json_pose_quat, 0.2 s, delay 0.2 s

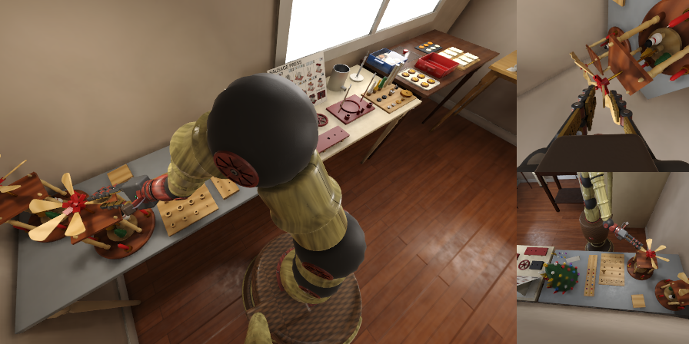R 454 522 1044, 33 90 -28, -50 -8 -86, 30. Base. Camera 40 168 1590, 50 -21 -84, -38 -92 0
{"arm": {"position": [0.454, 0.522, 1.044], "rotation": [0.600, -0.736, 0.314, 0.032], "gripper": 0.030}, "base": [0.000, 0.000, 0.000]}

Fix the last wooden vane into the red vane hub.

{"arm": {"position": [0.452, 0.517, 1.045], "gripper": 0.034}}
